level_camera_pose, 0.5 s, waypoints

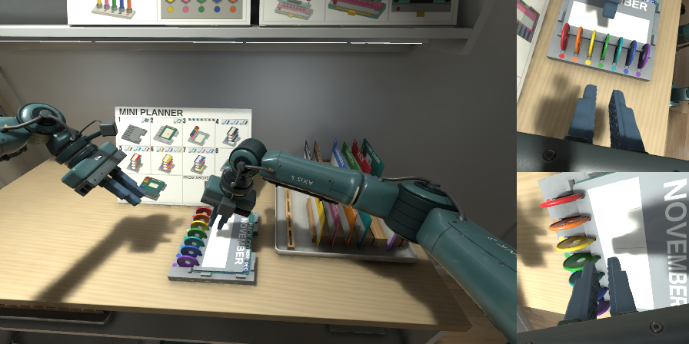R -103 413 374, -40 91 3, 91 41 -4, 12. L -271 328 373, 59 81 -2, -4 1 -100, 15. Base. Head -6 35. Camera 489, 0 57 82, 100 0 0
R474603343460591503591541496012 L432582343559581498496501400015 B500500500 E500500

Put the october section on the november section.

R506586371479596517598522496024 E501500
